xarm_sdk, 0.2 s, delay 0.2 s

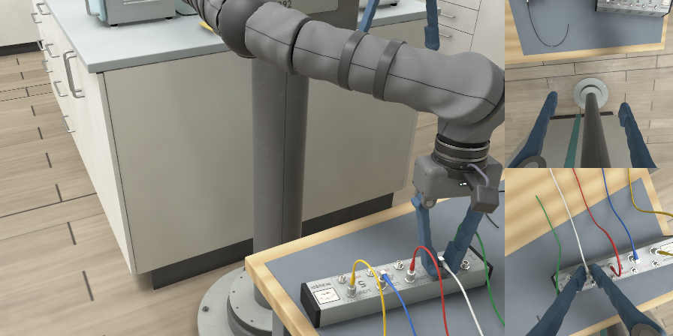R 723 -135 56, 8 -3 -100, -31 -95 0, 10. L 416 2 262, 0 0 -100, -24 -97 0, 124. Camera 1103 -607 546, -77 37 -52, 43 90 -1
right.set_servo_cartesian([722.9, -134.6, 56.1, 179.9, -4.9, -18.1])
right.set_gripper_position(70)
left.set_servo_cartesian([415.9, 2.2, 262.1, 179.9, 0.0, -13.8])
left.set_gripper_position(850)

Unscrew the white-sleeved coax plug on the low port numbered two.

right.set_servo_cartesian([722.2, -134.2, 56.2, 180.0, -4.8, 32.9])
right.set_gripper_position(2)
left.set_servo_cartesian([416.0, 2.2, 262.0, 179.9, 0.0, -13.8])
